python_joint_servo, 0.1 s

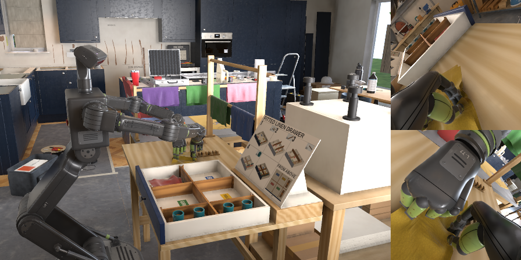R joints 76 11 -94 54 106 -44 -40, 586 28 16, 2 1 -100, 31 95 2, 0, tips 16 31 124, 24 45 124, 7 45 125, -10 42 56, -22 42 51. L joints 75 27 -93 70 119 -62 -77, 492 61 16, 0 -2 -100, 30 95 -2, 0, tips 15 -34 124, 23 -50 124, 8 -47 125, -10 -42 56, -22 -42 51. Torso joints 378. Base. Camera -101 -1676 717, 36 89 -28, 93 -38 0
right.servo_j([1.326, 0.196, -1.641, 0.941, 1.857, -0.771, -0.705])
right.gripper.move(0.000)
right.move_thumb(0.016, 0.031, 0.124)
right.move_index(0.024, 0.045, 0.124)
right.move_middle(0.007, 0.045, 0.125)
right.move_ring(-0.010, 0.042, 0.056)
right.move_little(-0.022, 0.042, 0.051)
left.servo_j([1.311, 0.469, -1.625, 1.224, 2.070, -1.090, -1.340])
left.gripper.move(0.000)
left.move_thumb(0.015, -0.034, 0.124)
left.move_index(0.023, -0.050, 0.124)
left.move_middle(0.008, -0.047, 0.125)
left.move_ring(-0.010, -0.042, 0.056)
left.move_little(-0.022, -0.042, 0.051)
torso.move(0.378)
base.move(0.000, 0.000, 0.000)

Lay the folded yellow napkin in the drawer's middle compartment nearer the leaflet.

right.servo_j([1.327, 0.198, -1.639, 0.941, 1.859, -0.774, -0.708])
right.move_thumb(0.017, 0.050, 0.118)
right.move_index(0.021, 0.038, 0.121)
right.move_middle(0.005, 0.037, 0.120)
right.move_ring(-0.010, 0.043, 0.056)
right.move_little(-0.021, 0.041, 0.051)
left.servo_j([1.325, 0.470, -1.653, 1.226, 2.092, -1.081, -1.346])
left.move_thumb(0.017, -0.052, 0.117)
left.move_index(0.021, -0.043, 0.121)
left.move_middle(0.005, -0.037, 0.119)
left.move_ring(-0.010, -0.043, 0.056)
left.move_little(-0.021, -0.041, 0.052)
